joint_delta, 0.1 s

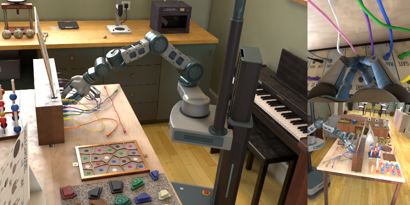R joints 70 -104 45 74 15 17 -35, 699 141 82, 69 17 -70, 31 81 50, 0, tips 0 -9 159, 13 0 159, 0 7 158, -10 0 159. Torso joints 551. Base. Camera 37 1670 925, 12 -88 -45, -98 -17 7

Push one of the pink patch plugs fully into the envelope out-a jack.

R489510508489503494499500t500532477i458500467m500461468r543500465 B500500500
